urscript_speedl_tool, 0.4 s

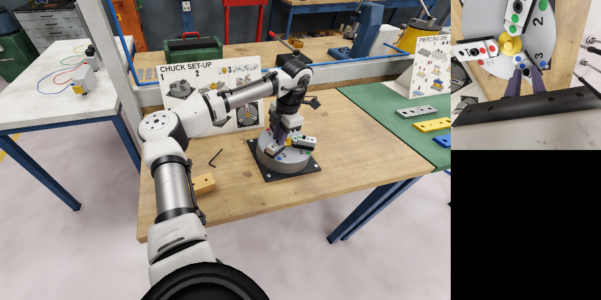R 181 455 493, 0 100 0, 35 0 -94, 21. Base. Head -14 46. Camera 580, 0 72 70, 100 0 0

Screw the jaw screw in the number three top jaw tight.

speedl(in_tool([0.000, 0.000, -0.003, 0.00, 0.00, -2.22]), a=5)
rq_move(205)
set_base([0.000, 0.000, 0.000])
set_head([0.00, 0.00])
